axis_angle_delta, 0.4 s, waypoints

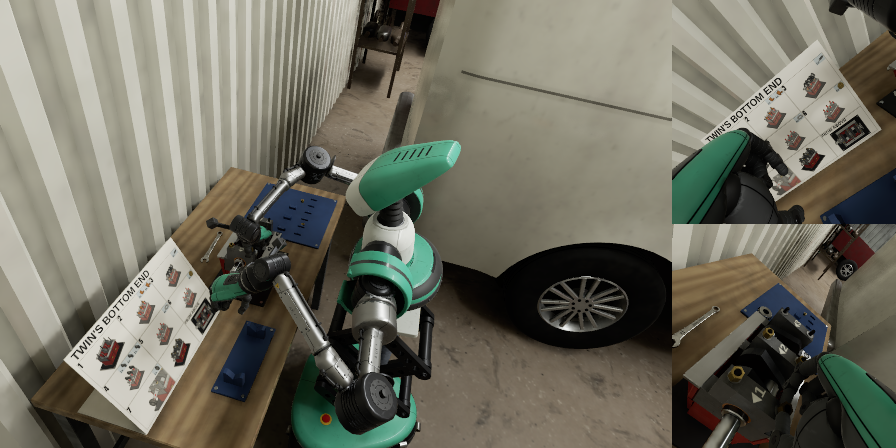R 445 45 177, 0 -1 -100, 6 -100 1, 1, tips 18 35 106, 20 56 108, 6 45 62, -10 43 56, -22 42 51. L 381 340 281, 0 1 -100, -100 1 0, 22, tips 15 -21 124, 15 -72 125, 6 -43 74, -10 -40 66, -21 -39 60. Base. Camera 96 935 1112, 9 -77 -63, -96 -23 14

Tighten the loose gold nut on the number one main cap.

right position: 0.0 -0.1 0.1; rotation: 0.21 -0.05 0.98 3.2; gripper: 0.2; thumb: 0.0 -0.1 0.0; index: 0.0 0.1 0.0; middle: 0.0 -0.1 0.1; ring: 0.0 0.0 0.0; little: 0.0 0.0 0.0
left position: 0.0 0.0 0.0; thumb: 0.0 0.0 0.0; index: 0.0 0.0 0.0; middle: 0.0 0.0 -0.1; ring: 0.0 0.0 0.0; little: 0.0 0.0 0.0
base: 0.0 0.0 0.0
